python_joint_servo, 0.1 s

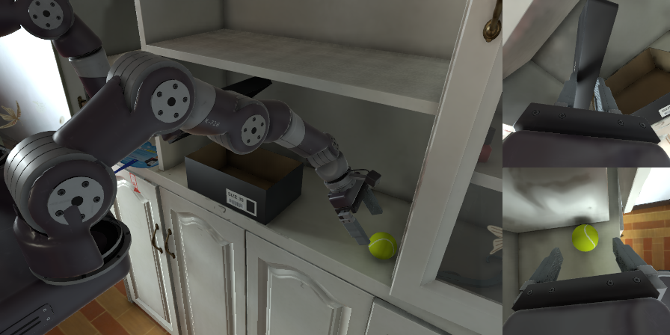R joints 11 58 50 18 133 -42 108, 616 -409 95, 22 -54 -81, -98 -12 -18, 94. L joints -20 8 71 88 16 -71 125, 546 73 282, 99 -9 -11, -14 -61 -78, 35. Torso joints 944. Camera -90 -604 644, 68 53 -50, 62 -79 0
right.servo_j([0.191, 1.013, 0.872, 0.323, 2.321, -0.739, 1.880])
right.gripper.move(0.094)
left.servo_j([-0.349, 0.137, 1.232, 1.542, 0.275, -1.239, 2.182])
left.gripper.move(0.035)
torso.move(0.944)

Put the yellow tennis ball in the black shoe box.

right.servo_j([0.200, 1.066, 0.832, 0.307, 2.324, -0.735, 1.869])
left.servo_j([-0.350, 0.139, 1.232, 1.540, 0.276, -1.241, 2.181])
left.gripper.move(0.025)
